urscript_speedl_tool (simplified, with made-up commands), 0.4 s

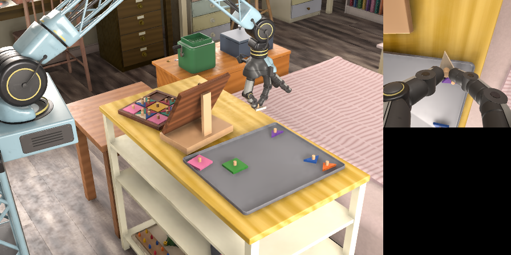R 207 864 1630, 1 100 0, 79 0 61, 6, tips 0 -17 177, 30 126 156, 0 12 179, -30 126 156. Base. Camera 983, -2 51 86, 100 4 0

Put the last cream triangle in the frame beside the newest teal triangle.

speedl(in_tool([0.229, 0.043, 0.020, -0.01, 0.01, 0.22]), a=5)
rq_move(255)
set_thumb([0.000, 0.000, 0.000])
set_index([0.000, 0.000, 0.000])
set_middle([0.000, 0.000, 0.000])
set_ring([0.000, 0.000, 0.000])
set_base([0.000, 0.000, 0.000])
